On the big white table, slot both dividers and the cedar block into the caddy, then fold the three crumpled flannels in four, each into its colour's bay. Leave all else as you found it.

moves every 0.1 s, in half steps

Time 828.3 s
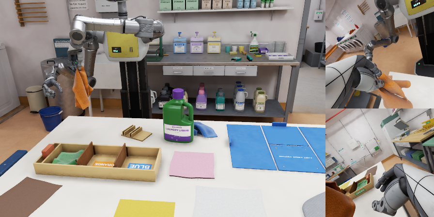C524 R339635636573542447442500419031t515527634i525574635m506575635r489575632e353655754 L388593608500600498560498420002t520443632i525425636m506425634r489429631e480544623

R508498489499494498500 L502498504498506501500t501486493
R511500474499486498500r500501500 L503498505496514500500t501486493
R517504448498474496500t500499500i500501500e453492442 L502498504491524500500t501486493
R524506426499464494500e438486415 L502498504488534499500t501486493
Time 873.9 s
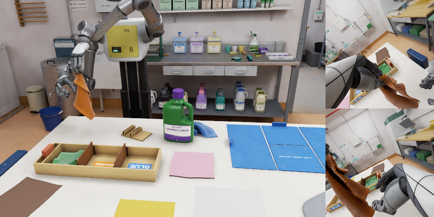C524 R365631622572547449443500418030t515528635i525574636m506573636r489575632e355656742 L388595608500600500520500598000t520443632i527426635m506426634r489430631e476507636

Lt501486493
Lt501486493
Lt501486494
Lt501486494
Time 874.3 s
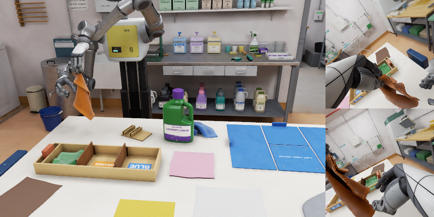C524 R365631622572547449443500418030t515528635i525574636m506573636r489575632e355656742 L388595608500600500520500598001t520443632i526426635m506426634r489430631e476507636

Lt501486494
Lt501486493
Lt501486493
Lt501486493
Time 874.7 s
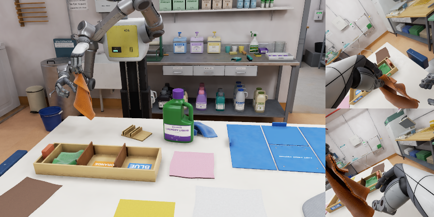C524 R365631622572547449443500418030t515528635i525574636m506573636r489575632e355656742 L388595608500600500520500598000t520443632i527426635m506426634r489430631e476507636

Lt501486493
Lt501486493
Lt501486494
Lt501486494
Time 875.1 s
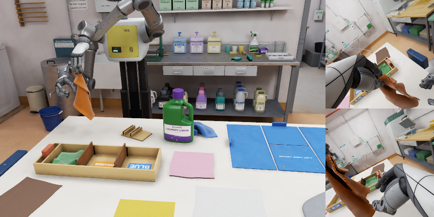C524 R365631622572547449443500418030t515528635i525574636m506573636r489575632e355656742 L388595608500600500520500598001t520443632i526426635m506426634r489430631e476507636

Lt501486494
Lt501486493
Lt501486493
Lt501486493
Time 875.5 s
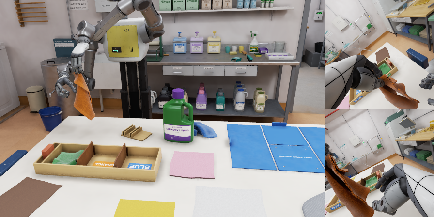C524 R365631622572547449443500418030t515528635i525574636m506573636r489575632e355656742 L388595608500600500520500598000t520443632i527426635m506426634r489430631e476507636

Lt501486493
Lt501486493
Lt501486493
Lt501486494
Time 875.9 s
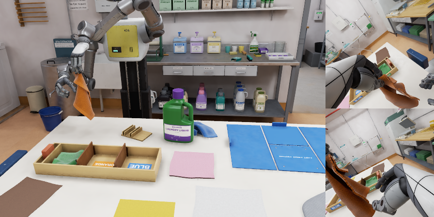C524 R365631622572547449443500418030t515528635i525574636m506573636r489575632e355656742 L388595608500600500520500598001t520443632i526426635m506426634r489430631e476507636

Lt501486494
Lt501486494
Lt501486493
Lt501486493
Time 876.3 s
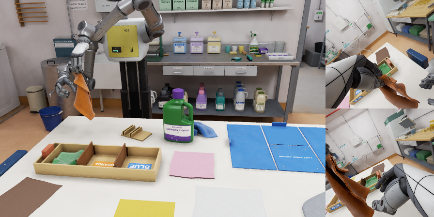C524 R365631622572547449443500418030t515528635i525574636m506573636r489575632e355656742 L388595608500600500520500598000t520443632i527426635m506426634r489430631e476507636

Lt501486493
Lt501486493
Lt501486493
Lt501486494
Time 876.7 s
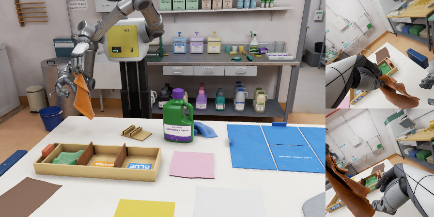C524 R365631622572547449443500418030t515528635i525574636m506573636r489575632e355656742 L388595608500600500520500598001t520443632i526426635m506426634r489430631e476507636

Lt501486494
Lt501486494
Lt501486493
Lt501486493
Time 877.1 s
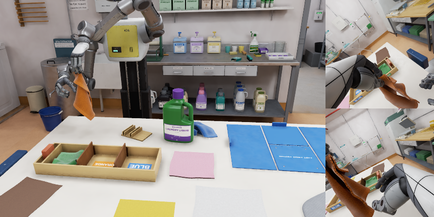C524 R365631622572547449443500418030t515528635i525574636m506573636r489575632e355656742 L388595608500600500520500598000t520443632i527426635m506426634r489430631e476507636

Lt501486493
Lt501486493
Lt501486493
Lt501486494
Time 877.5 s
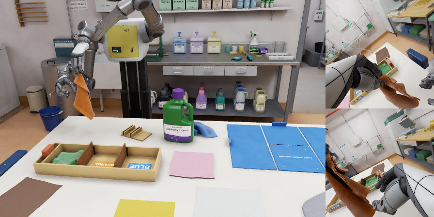C524 R365631622572547449443500418030t515528635i525574636m506573636r489575632e355656742 L388595608500600500520500598001t520443632i526426635m506426634r489430631e476507636

Lt501486494
Lt501486494
Lt501486493
Lt501486493
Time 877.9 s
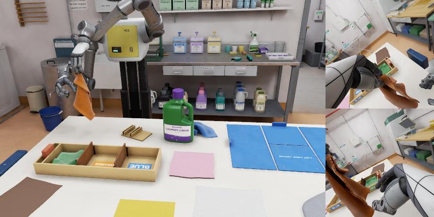C524 R365631622572547449443500418030t515528635i525574636m506573636r489575632e355656742 L388595608500600500520500598000t520443632i527426635m506426634r489430631e476507636

Lt501486493
Lt501486493
Lt501486493
Lt501486493
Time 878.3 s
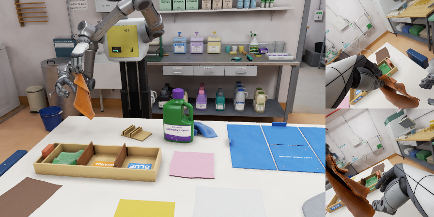C524 R365631622572547449443500418030t515528635i525574636m506573636r489575632e355656742 L388595608500600500520500598001t520443632i526426635m506426634r489430631e476507636

Lt501486494
Lt501486494
Lt501486494
Lt501486493
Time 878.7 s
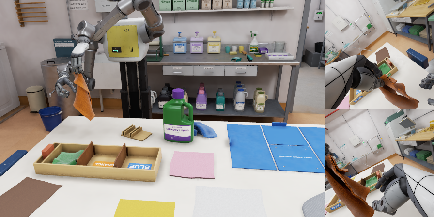C524 R365631622572547449443500418030t515528635i525574636m506573636r489575632e355656742 L388595608500600500520500598000t520443632i527426635m506426634r489430631e476507636

Lt501486493
Lt501486493
Lt501486493
Lt501486493
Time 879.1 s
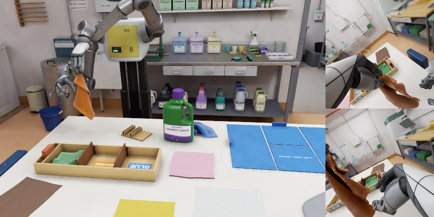C524 R365631622572547449443500418030t515528635i525574636m506573636r489575632e355656742 L388595608500600500520500598000t520443632i526426635m506426634r489430631e476507636

Lt501486494
Lt501486494
Lt501486494
Lt501486493
